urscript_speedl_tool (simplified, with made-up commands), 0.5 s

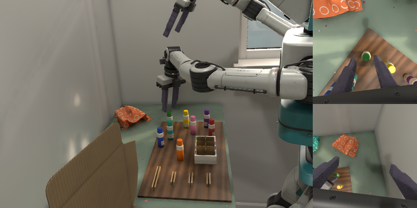R 61 190 1372, -45 87 22, 44 0 90, 128. L 23 506 1204, -11 98 16, 81 0 59, 44. Base. Camera 631, -3 37 93, 100 7 0

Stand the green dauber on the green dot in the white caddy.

right: speedl(in_tool([0.000, 0.000, 0.000, 0.00, 0.00, 0.00]), a=5)
right: rq_move(0)
left: speedl(in_tool([-0.012, 0.007, 0.057, 0.00, 0.00, 0.00]), a=5)
left: rq_move(168)
set_base([0.000, 0.000, 0.000])
